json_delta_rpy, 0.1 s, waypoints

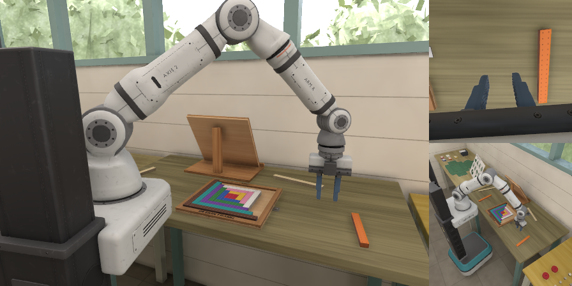R 288 -549 87, 0 0 -100, -11 -99 0, 34. Base. Camera -539 -412 440, 94 23 -24, 23 -97 -2

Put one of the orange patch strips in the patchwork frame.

{"arm": {"position": {"x": -27.8, "y": -76.6, "z": 17.7}, "rotation": {"roll": -0.4, "pitch": 0.1, "yaw": -0.6}}, "base": {"forward": 0.1, "left": 0.0, "turn_left": 0.0}}
